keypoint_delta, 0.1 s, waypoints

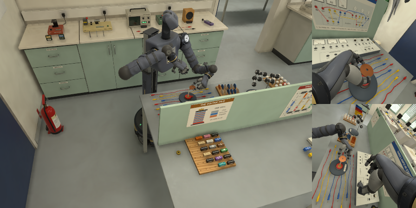R 203 889 1238, 1 99 11, 99 0 -13, 40, tips 15 9 116, 15 85 117, 7 43 74, -10 40 66, -22 39 60. L 351 1098 1337, -79 62 -3, -4 0 100, 28, tips 14 -17 125, 15 -76 125, 6 -44 64, -10 -41 58, -22 -41 52. Base. Camera 1238, 2 70 71, 100 -3 0

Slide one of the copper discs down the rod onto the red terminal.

R500500500496499501505499500t500500500i500501501m500500500r500500500l500500500 L492514504483474484481474514t501492499i501507499m500500500r501501501l501501501 B500500500
